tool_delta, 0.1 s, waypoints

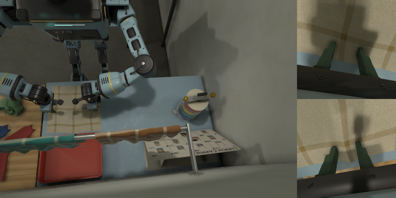R -444 1093 350, 0 100 0, 8 0 -100, 36. L -210 1093 371, 0 100 0, -10 0 100, 45. Base. Camera 1106, 9 93 36, 99 -10 0

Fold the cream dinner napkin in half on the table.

R499501504500500499509 L500501506499500500501 B500500500
